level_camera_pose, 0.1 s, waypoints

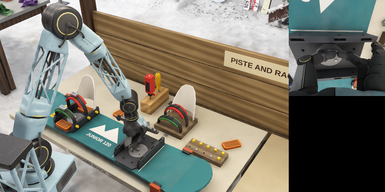R -104 1166 1241, 6 99 8, 63 -10 77, 2, tips 0 -15 158, 30 108 169, 0 10 161, -30 113 167. Base. Camera 1239, -4 58 81, 100 6 0
R474792560506599508563490577002t500500500i500500500m500500500r500500500 B500500500

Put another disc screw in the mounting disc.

R474791560506599508563490577000t500502499m500496498r500502499
